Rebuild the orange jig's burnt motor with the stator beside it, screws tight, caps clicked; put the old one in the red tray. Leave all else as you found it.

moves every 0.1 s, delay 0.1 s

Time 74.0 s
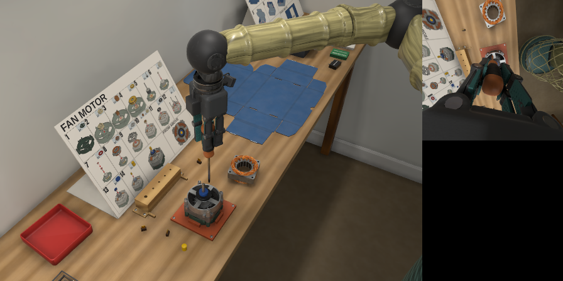C542 R499668439501600500533500406027e613614476

R505499495501550500500e503499500
R505499495500549500500e504499500
R505500496500549501500e506499500
R506500496500549501500e507499500
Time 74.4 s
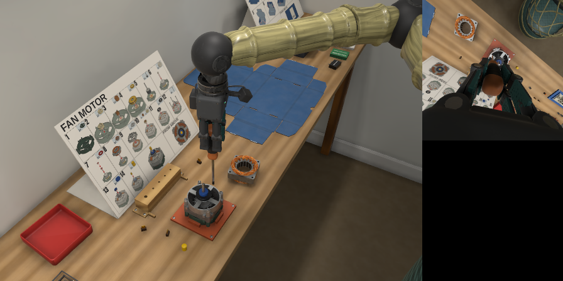C542 R502668437501600501460501408027e615613476

R506500496500550500500e504500500
R506500496500550500500e504502500
R506500496501550500500e504500500
R506500496501550501500e506498500
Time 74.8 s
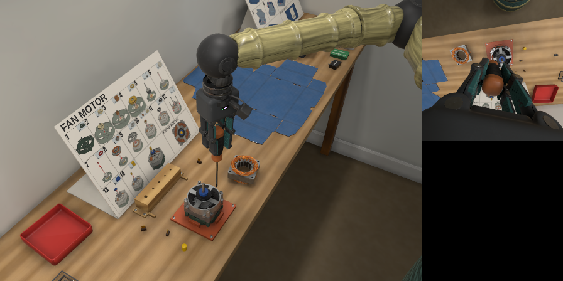C542 R504669436501600501408501461027e617614476

R505499496500549501500e506498500
R505500496500547501500e505501500
R505500496500542501500e505502500
R503501497500531500500
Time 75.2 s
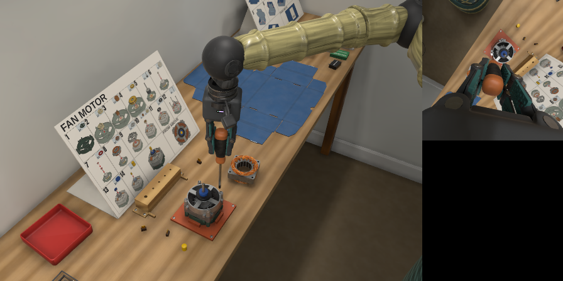C542 R507669434500600501404500528027e619614476

R502503498500520500500
R501503499500511500500
hold
hold
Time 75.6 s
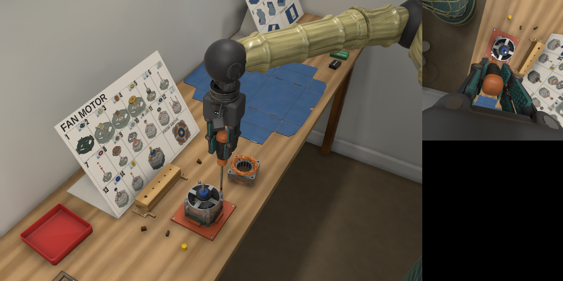C542 R507670434501600501412500547027e619613476

hold
R500502499501500500500
R500505499
R500506499
R500506499500496500500
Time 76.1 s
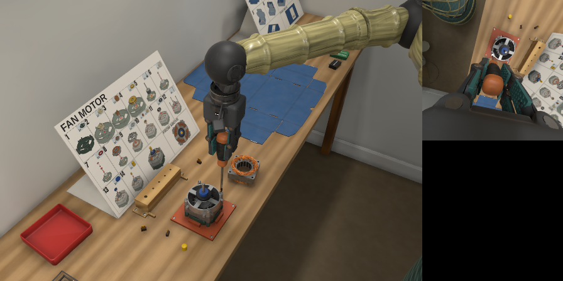C542 R507671434501600502412499547027e619614476

R500504499500479500500
R500502499500460500500e502502500
R500502500500450500500
R500502500500448500500e501503499
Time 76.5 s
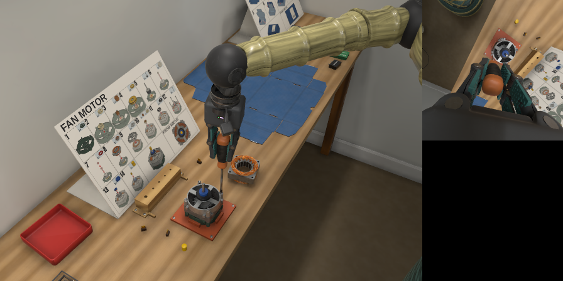C542 R507672434499600502400499509027e620614476

R500502500500448500500
R500502500501448500500e503502500
R499502500500448500500
R499502500500448499500e499501500
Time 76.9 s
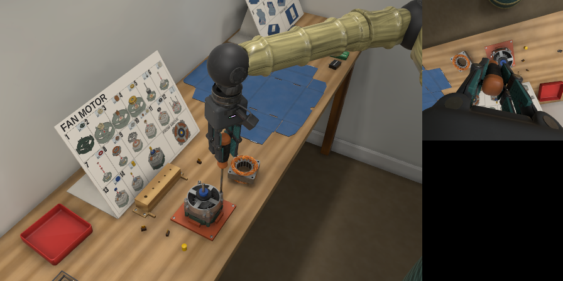C542 R508672434498600501423499437027e621614476

R499502499501448500500
R500502499501448500500e501502500
R500502500500448500500
R499502500500448500500e500503500
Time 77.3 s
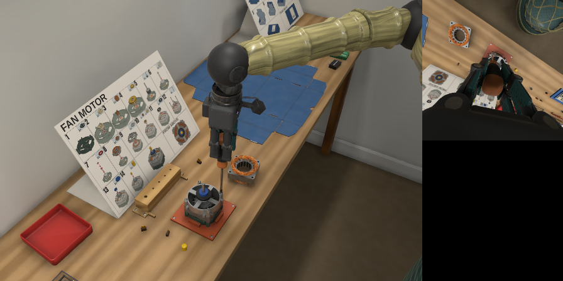C542 R507672434498600500489500401027e621614476

R499502500500449499500
R499502499501448500500e498502500
R500502499501448500500
R500502499500448500500e498503500
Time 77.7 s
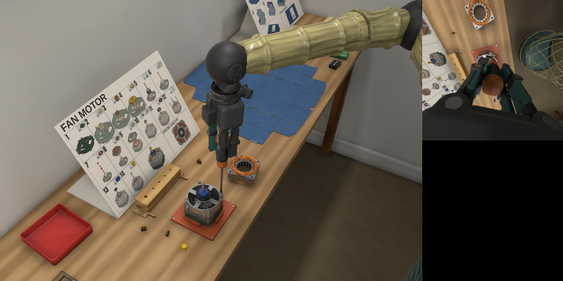C542 R507672434499600499562500421027e621615476

R499502500500448500500
R499502499500448500500
R500502499501448500500e498501500
R500502499501448500500
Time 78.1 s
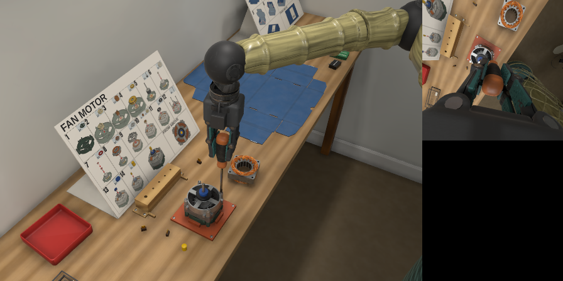C542 R507672434501600499599499486027e620615476

R500502500500448500500e499502500
R500502500500448500500
R500502499500448500500e498503500
R500502499501448500500
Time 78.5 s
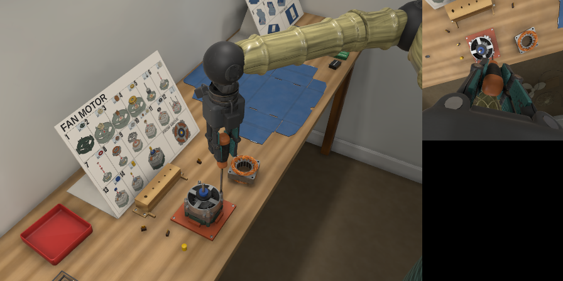C542 R507672434501600499580499560027e619616476

R500501499501449500500
R500497499500464500500e500500500
R499492500500485500500
R499491500500509500500
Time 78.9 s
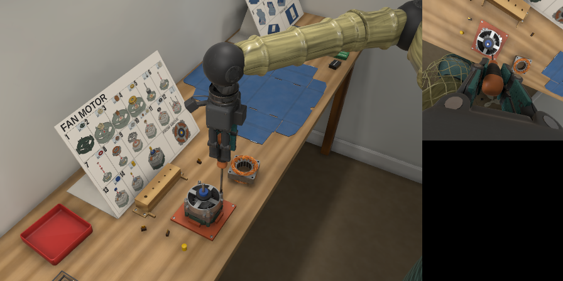C542 R507671434502600501532499595027e619615476

R500494499500528500500
R500498498500541500500e500500500
R500499499500548500500
R500500500500551500500e501500500
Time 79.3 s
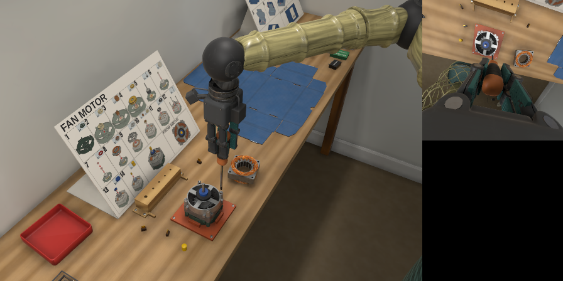C542 R507669433502600500571499571027e619614476

R499499500500551501500
R500500499500551501500e503500500
R500500499500552500500
R500500500500551500500e501501500
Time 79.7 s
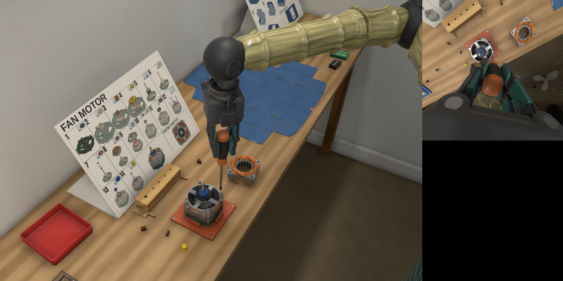C542 R507669434500600499600500501027e620614476

R500500500500551500500
R501500500500551501500e504502500
R500499499500552501500
R500499499499551500500
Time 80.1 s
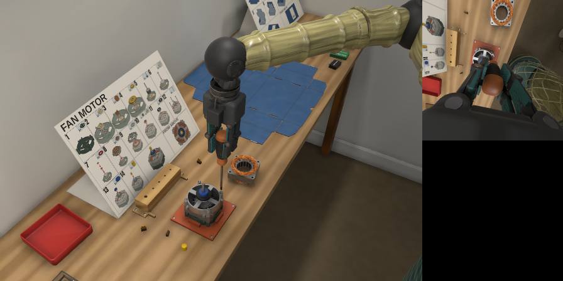C542 R507670434499600499572500430027e621614476

R499499499499549500500e501499500
R500500499500549500500
R501500499500550500500e501500500
R500499499500549501500
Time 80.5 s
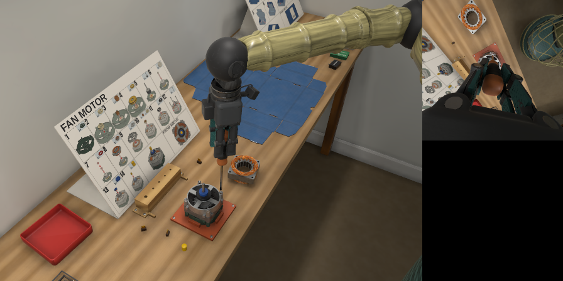C542 R507670434499600500505500400027e621614476

R500499499500549500500e499499500
R500499499500549500500
R500499499500550500500e498500500
R500499499500550501500
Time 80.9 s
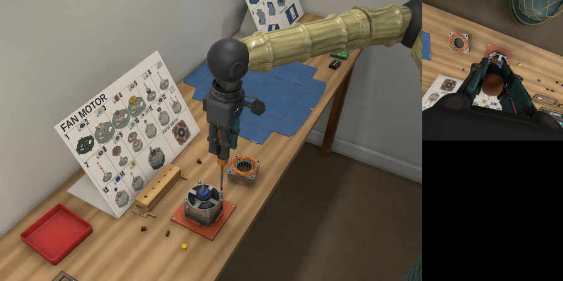C542 R507670434498600501436500423027e621613476

R500500500500550501500e499501500
R500499500500549500500
R500500499499549500500
R499499499500549501500e498500500
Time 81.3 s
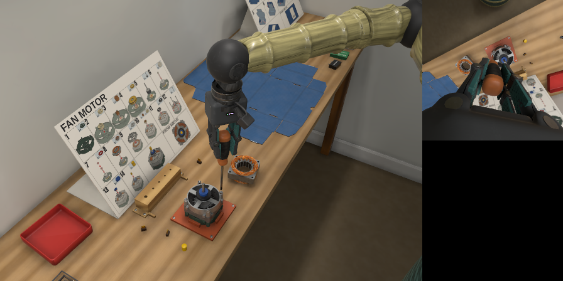C542 R508670434499600502401500488027e620612476

R500500499500545500500
R500500499500527500500
R499499499500509500500
R500499499
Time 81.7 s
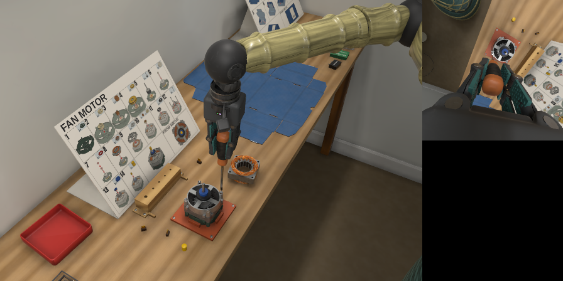C542 R507670434500600502408499538027e619612476

hold
R500500500
R500503500
R501505500
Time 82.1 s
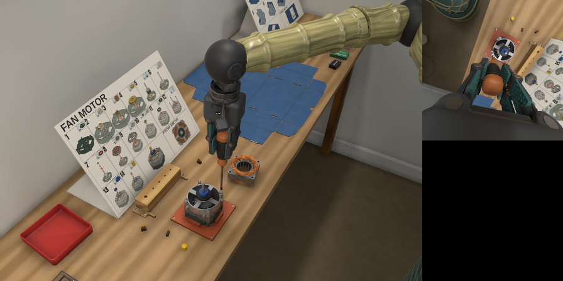C542 R507670434500600502408499539027e619612476

R501506499
R500505499500495501500
R500503500500477500500e501504500
R500502500500459500500
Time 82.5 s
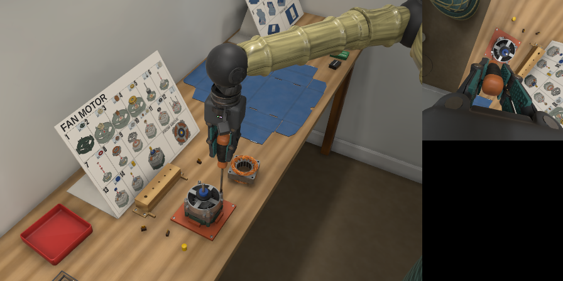C542 R508672434499600502403499525027e620613476

R500502500500451500500
R500502500501449500500e503502500
R500502499501450500500
R499502500501450499500e499502500
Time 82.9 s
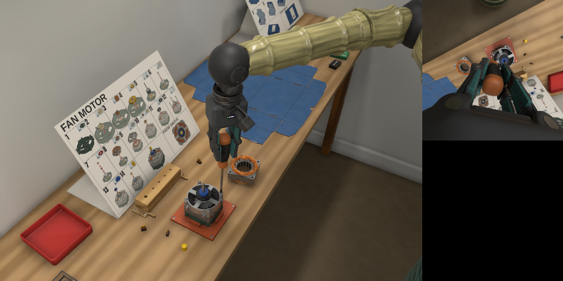C542 R508672434498600501412499453027e621614476

R499502500500449499500
R500502500500448500500e502504500
R500502499501449500500
R500502499501450500500
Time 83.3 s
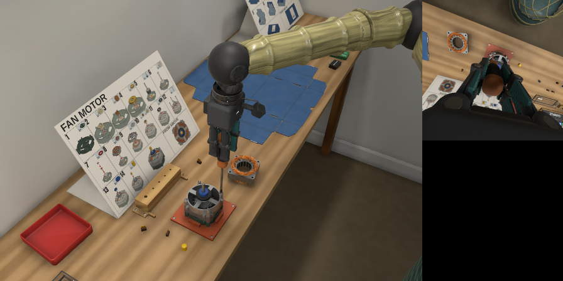C542 R508672434497600500468499405027e622614476

R499502499501449499500e498501500
R499502500500449499500
R499502500500449500500e498504500
R500502499500449500500
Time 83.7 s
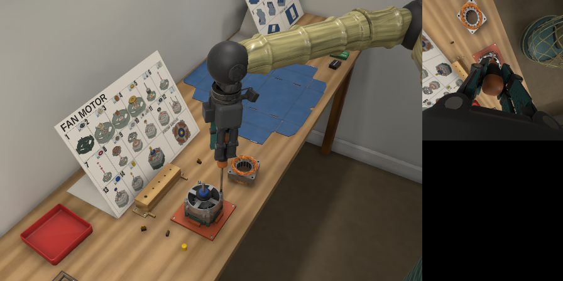C542 R507672434499600498542499409027e621615476

R500502499501449500500
R500502499501449500500e498502500
R499502499501449500500
R500502499500449500500
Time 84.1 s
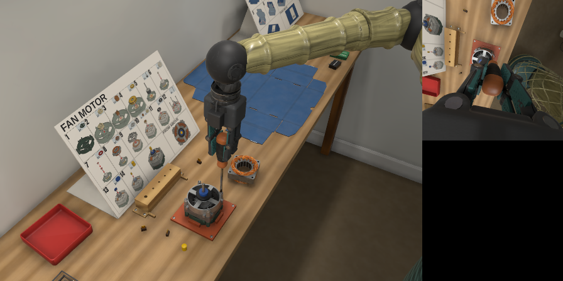C542 R507672434500600498593500463027e621615476

R500502499500449500500e497503500
R500501499501449500500
R500501499500449500500
R500501499500449500500e498502500
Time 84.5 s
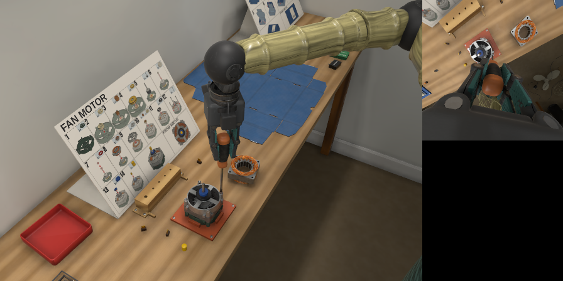C542 R507672434501600498592500538027e620615476

R500501499501450500500
R500501499501448499500
R500501499500450499500e497500500
R500496499500467500500
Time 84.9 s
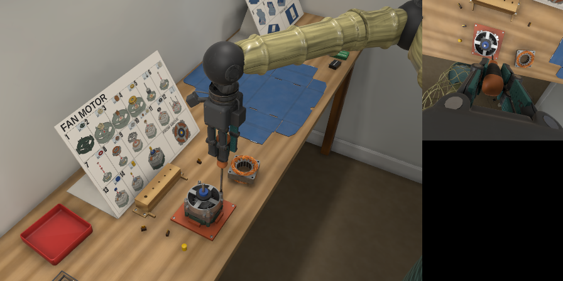C542 R507672434502600500541499591027e619615476

R500491499500489500500
R500490499500513500500
R500495499500532500500e501499500
R500499500500543500500e501502500
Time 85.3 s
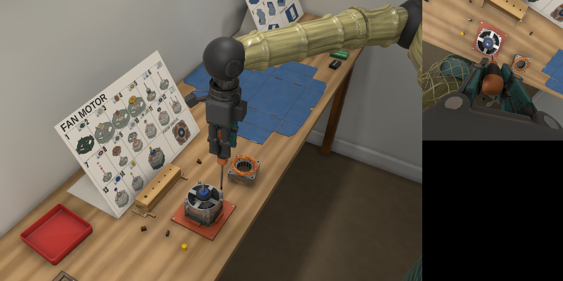C542 R507669434502600500553499585027e619614476

R500501500500549500500
R500500500500551500500
R500499499500551500500e502500500
R500499499500551500500
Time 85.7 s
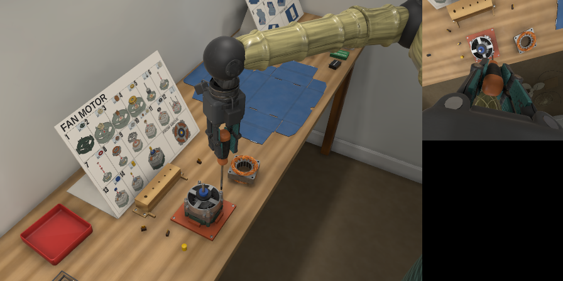C542 R507669434501600499597499526027e620614476

R500500500500551500500e502501500
R500499500500552500500
R500500499499552500500
R500499499500551501500e504502500
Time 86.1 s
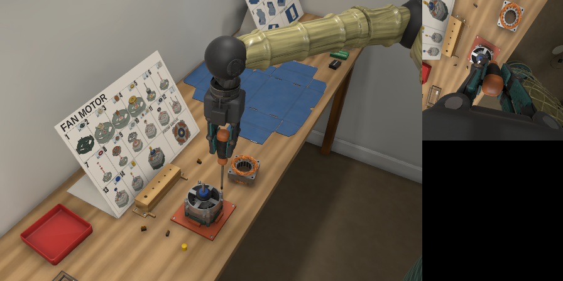C542 R507670434500600498587499450027e621613476

R500499499500550500500
R500499499500550500500
R499500499500550500500e500498500
R500499499500549500500
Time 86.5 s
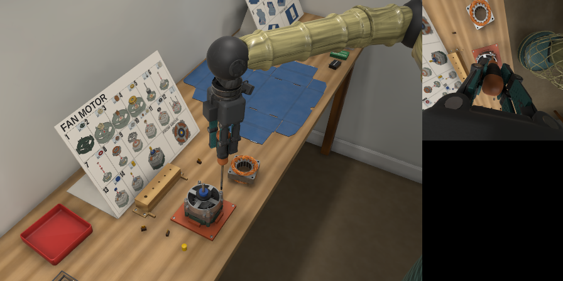C542 R507669434498600499528500404027e621613476

R500499499499549500500e501500500
R500499499500549500500
R500500499500549500500e499499500
R500499499500550500500
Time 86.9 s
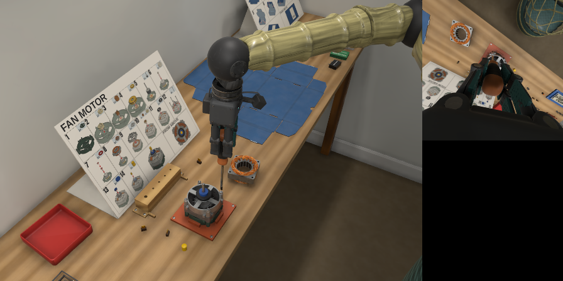C542 R507669434498600500456500410027e621613476

R500500499500550500500e501501501
R500500499500549501500
R500500500500549500500
R500499500499550500500e498501500
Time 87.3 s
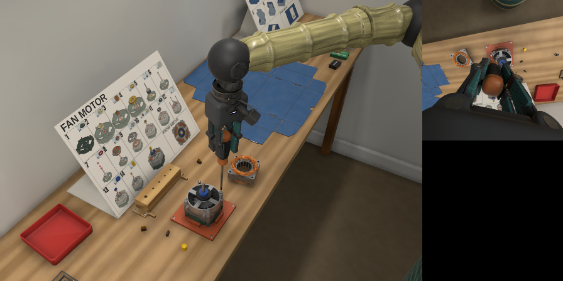C542 R508670434499600502407499464027e621612476

R499499499500550500500
R500500499500550500500
R500499499500542501500
R500499499500522501500e501501500
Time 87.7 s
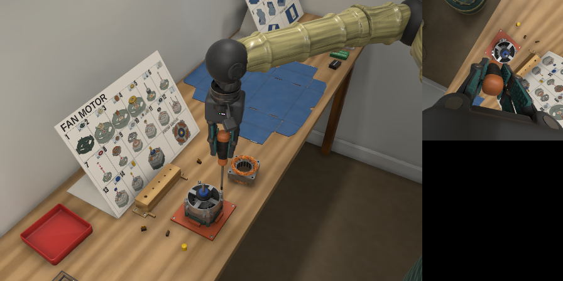C542 R508670434500600502406499533027e620611476

R500499499500506500500
hold
hold
R499502499
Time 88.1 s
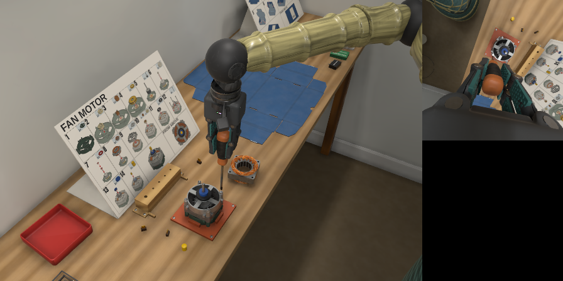C542 R507670434500600502408499538027e620612476

R499505499
R500506500
R500506500500497500500
R500503500500480500500
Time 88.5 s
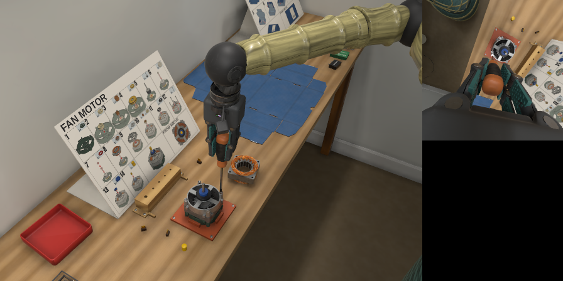C542 R507672434500600502407499537027e620612476

R500501499500460500500e501504500
R500501500500452500500
R500501500500450500500
R500501500500450500500e503502500
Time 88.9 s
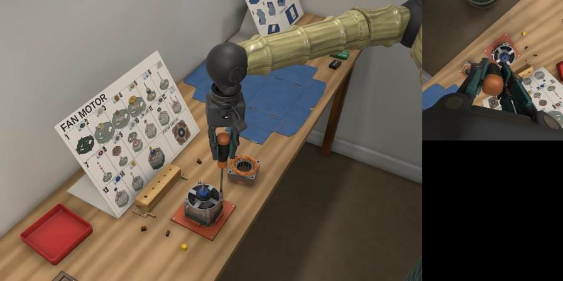C542 R507672434499600501404499471027e621613476

R500501499501450500500
R499501499501450500500
R499501500500450500500e501501500
R499501500500450500500
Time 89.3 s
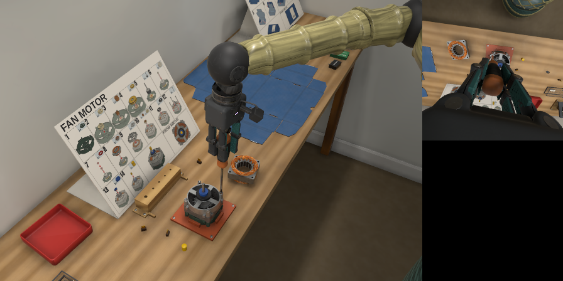C542 R507672434498600500450499414027e621613476

R500501500500449500500e501503500
R499501499501450500500
R499501499501450500500e498501500
R499501499500450500500
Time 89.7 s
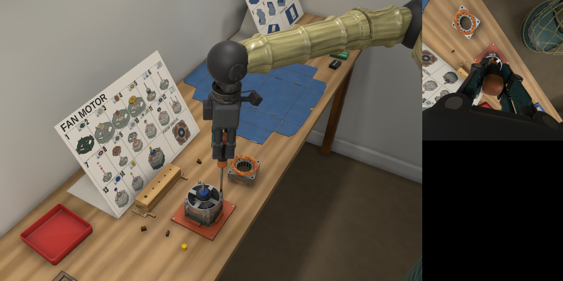C542 R507672434499600499523499403027e621614476

R500501499500450500500e498504500
R500501499500450500500
R500501499500450500500
R500501499500450500500e498501500
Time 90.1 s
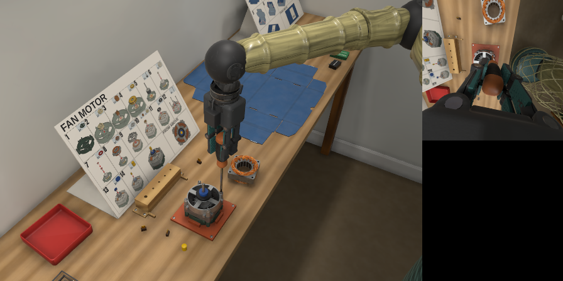C542 R507672434500600498584499445027e620614476

R500501499500450500500
R500501499500450500500
R500501499500450500500e497502500
R500501499500449500500
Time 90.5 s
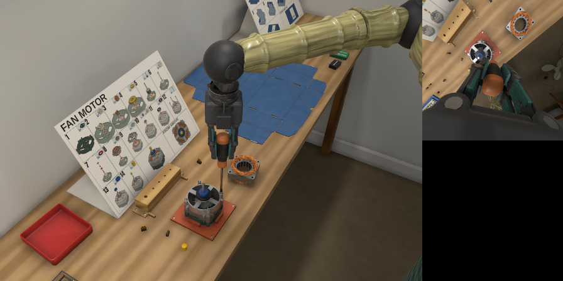C542 R507672434501600498598499517027e619614476

R500501499500448500500
R500501499500448500500e498501500
R500501499500448500500
R500500499500450500500e499501500
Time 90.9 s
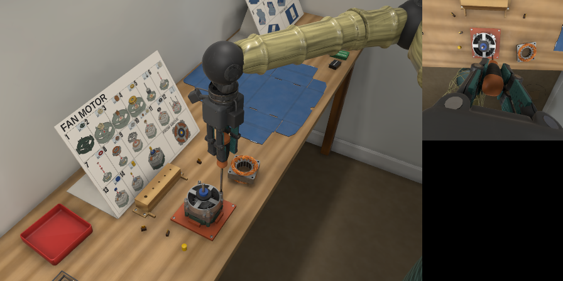C542 R507672434502600500557499582027e619614476

R500496499500467500500
R500490499500490500500
R499490500500514500500
R499495499500532500500e499501500
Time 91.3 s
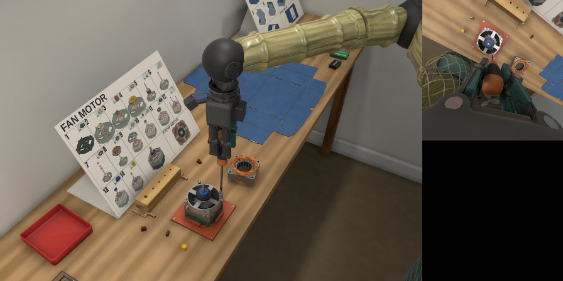C542 R507669434502600500541499591027e619613476

R500499499500543500500e501501500
R500500500500548500500
R500500500500550500500e502499500
R500499499500552500500
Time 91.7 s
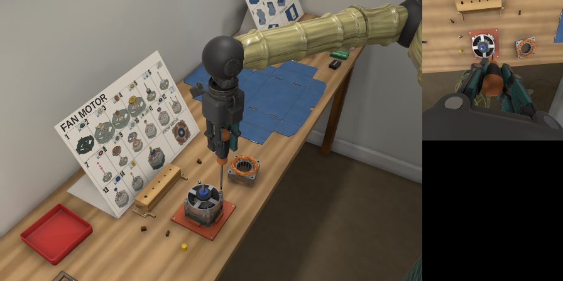C542 R507669434502600499590499544027e619613476

R500499499500552500500e502501500
R500499500500552500500
R500500500500552500500
R500500500500551500500e503500500
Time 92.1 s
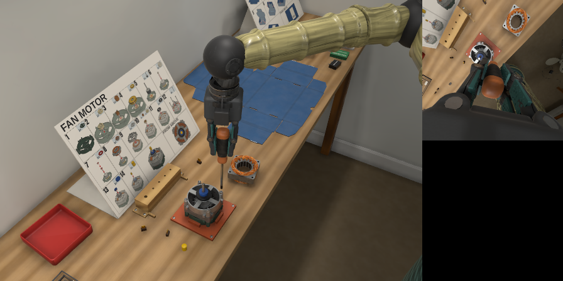C542 R507669434501600498595499468027e620612476

R500499499500551500500
R500500499500551500500e502501500
R500499499500550500500
R500500499500549500500
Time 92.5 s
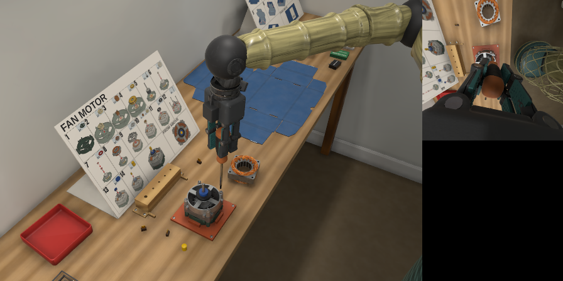C542 R507669434499600498546499411027e621613476

R500499499500550500500e501500500
R500499499500550500500
R500500499500549500500
R500500499500549500500e499500500
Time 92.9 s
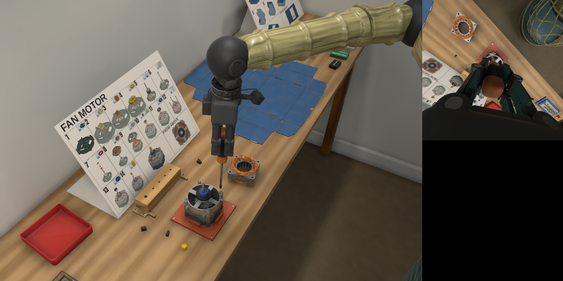C542 R507669434498600500473499404027e621612476

R500499499500549500500
R500499499500550500500
R500499499500549500500e498500500
R500499499500550500500
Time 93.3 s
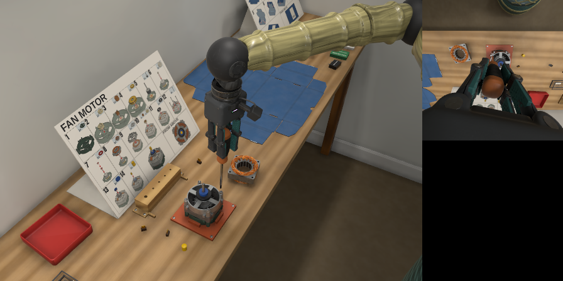C542 R507669434499600501415500448027e620612476

R500500500500549500500
R499499500500549500500e497499500
R500500499500550500500
R500500499500542500500
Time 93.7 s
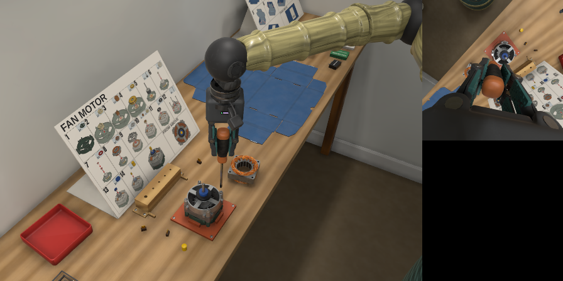C542 R507669434500600502402500520027e620611476

R500499499500522500500e499500500
hold
R500500499500501500500
hold
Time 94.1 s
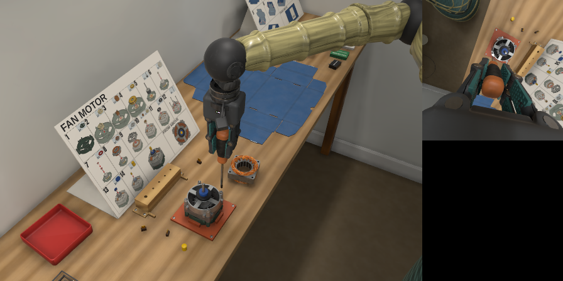C542 R507669434501600502408500539027e619611476

hold
R500504499500500501500
R500509499
R501510499
